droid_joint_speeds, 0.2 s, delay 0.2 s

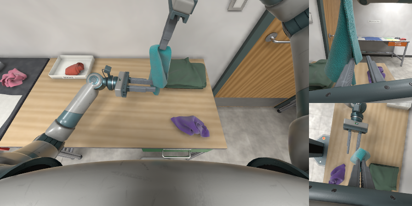R joints 92 27 -69 108 101 -96 -6, 538 -31 1216, 0 25 -97, 100 -1 0, 4. L joints 19 31 -28 111 107 -59 -52, 493 9 1030, -1 -99 -10, -98 -1 18, 37. Torso joints 802. Base. Head 0 60. Camera 122 1 1510, 50 0 -87, 0 -100 0

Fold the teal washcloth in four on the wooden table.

[0.00, 0.00, 0.00, 0.00, 0.00, 0.00, 0.00, 1.00, 0.02, -0.04, -0.04, 0.02, -0.06, 0.04, 0.06, 0.71, 0.000, 0.000, 0.000, 0.00, 0.00, 0.00]
